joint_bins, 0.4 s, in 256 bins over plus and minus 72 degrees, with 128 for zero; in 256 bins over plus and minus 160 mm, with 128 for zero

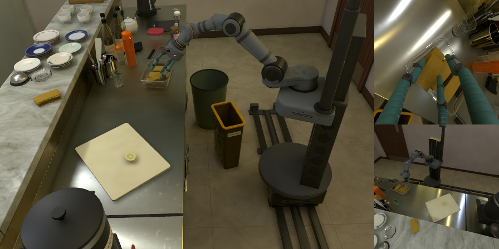R joints -32 34 40 75 18 36 39, 804 130 857, 58 21 -78, 73 28 62, 65. Torso joints 581. Base. Camera 23 1463 1807, 32 -68 -66, -92 -38 -5

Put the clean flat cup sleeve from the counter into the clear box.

128 132 131 128 142 116 124 122 128 128 128 128
